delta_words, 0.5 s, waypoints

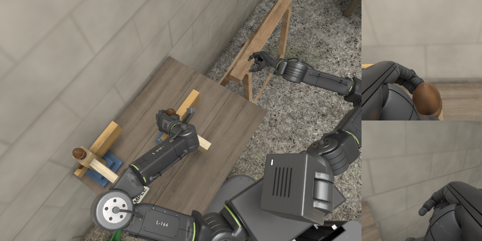R 244 911 599, -64 77 9, -2 -14 99, 23, tips 12 15 104, 13 64 105, 6 37 62, -8 33 55, -18 33 50. L -88 868 361, 15 80 58, 97 0 -24, 34, tips 13 -14 105, 20 -62 105, 5 -60 105, -9 -36 47, -18 -35 43. Base. Camera 1147, -5 93 36, 100 6 0

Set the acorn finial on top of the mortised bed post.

R right 0 tipaway 0 open 1t500500500m500500500l500500500 L left 1 down 8 near 1 tipaway 1 close 14t501481495i499510498m500508498r500500500l501501501 B500500500
